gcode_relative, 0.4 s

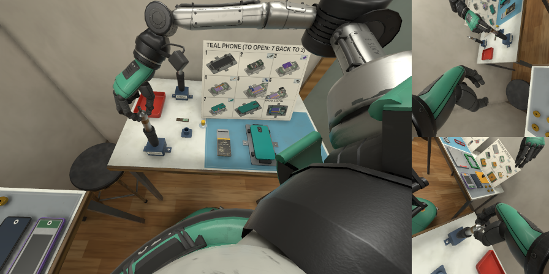R 430 -54 1004, 0 1 -100, -2 100 1, 16, tips 15 32 124, 24 61 125, 7 64 125, -10 43 56, -22 42 51. L 457 311 1116, 41 10 -91, -24 97 -1, 32, tips 15 -23 124, 24 -70 125, 6 -71 125, -10 -40 66, -21 -39 59. Base. Head -32 51. Camera 103 -40 1314, 46 -33 -82, -53 -85 5

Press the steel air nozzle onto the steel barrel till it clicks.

T1 G91 G1 X-0.3 Y-0.3 Z-2.2 A0.0 B0.0 C0.0 S0.8
T1 M100 (thumb) 0.8 0.8 -0.9
T2 G91 G1 X0.0 Y0.0 Z0.0 A0.0 B0.0 C0.0 S32.9
